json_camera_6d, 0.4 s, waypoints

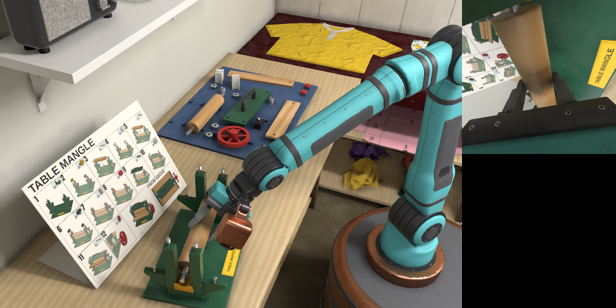R -71 187 1131, -67 68 29, 74 62 27, 47. Base. Camera 934, 1 -79 -61
{"arm": {"position": [-0.071, 0.187, 1.131], "rotation": [-0.006, -0.391, 0.921, 0.741, 0.616, 0.267], "gripper": 0.047}, "base": [0.000, 0.000, 0.000]}

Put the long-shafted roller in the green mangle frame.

{"arm": {"position": [-0.072, 0.201, 1.142], "rotation": [-0.014, -0.386, 0.922, 0.742, 0.614, 0.269], "gripper": 0.036}, "base": [0.000, 0.000, 0.000]}
